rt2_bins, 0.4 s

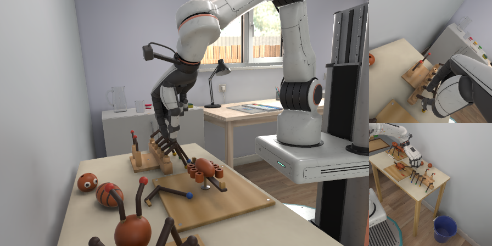R 555 149 834, 0 1 -100, 39 -92 -1, 7, tips 21 46 177, 22 88 178, 9 62 105, -14 57 93, -30 56 84. Base. Camera 582 763 992, -12 -97 -21, -99 13 -5

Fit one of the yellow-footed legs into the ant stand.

0 129 124 110 127 128 85 241 128 128 128 128 128 128 128 128 128 128 128 128 128 128 128 128 128 128
